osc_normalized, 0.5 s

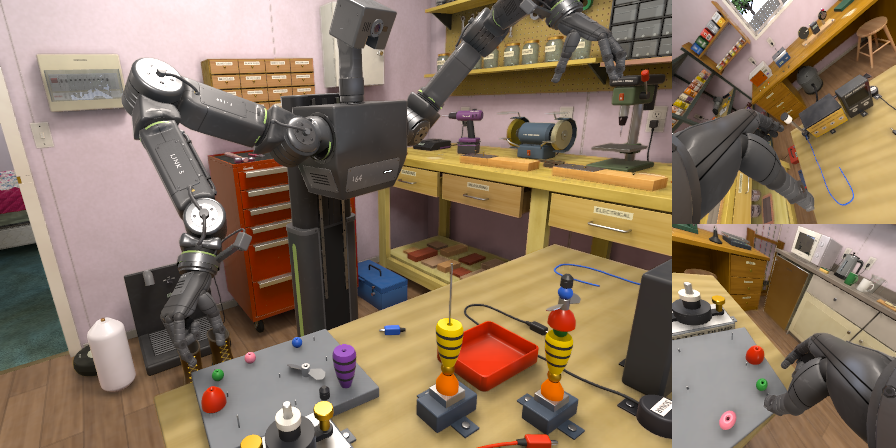R 319 -580 65, 33 10 -94, 30 -95 0, 27, tips 12 12 104, 13 66 105, 5 36 62, -8 34 55, -18 33 50. L 553 133 426, 0 0 -100, -100 0 0, 81, tips 13 10 103, 18 -89 104, 3 -90 105, -11 -90 102, -24 -88 86. Base. Camera 852 -763 419, -72 62 -31, 66 75 -5

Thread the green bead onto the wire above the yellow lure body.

[0.082, 0.021, -0.132, 0.000, 0.000, 0.000, 0.61, -0.001, 0.042, -0.006, 0.000, -0.050, -0.006, 0.000, 0.000, 0.000, 0.000, 0.000, -0.007, 0.000, 0.000, 0.000, 0.000, 0.000, 0.000, 0.000, 0.000, 0.000, -1.00, 0.000, 0.000, 0.000, 0.000, 0.000, 0.000, 0.000, 0.000, 0.000, 0.000, 0.000, 0.000, 0.000, 0.000, 0.000, 0.000, 0.000, 0.000]
